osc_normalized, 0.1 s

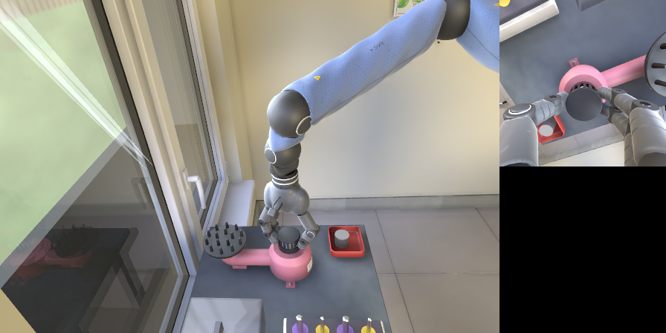R 731 -484 884, 0 0 -100, 90 -44 0, 48, tips 0 -35 176, 15 35 178, -15 36 178. Base. Camera 702 138 1510, 14 -83 -54, -99 -10 -11

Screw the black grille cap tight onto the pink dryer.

[0.000, 0.000, 0.000, -0.001, 0.000, 0.060, 0.39, 0.000, -0.054, 0.013, 0.000, 0.041, 0.007, 0.000, 0.041, 0.007, 0.000, 0.000, 0.000]
